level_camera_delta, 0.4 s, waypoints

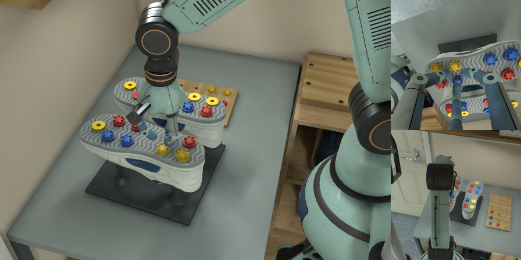R -60 661 671, -1 100 1, -49 -1 87, 27, tips 0 -22 147, 20 9 146, -18 12 146. Base. Camera 895, 1 70 72, 100 -1 0

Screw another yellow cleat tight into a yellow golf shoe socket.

R520467633501449500503t500498500i500502501m498499500 B500500500
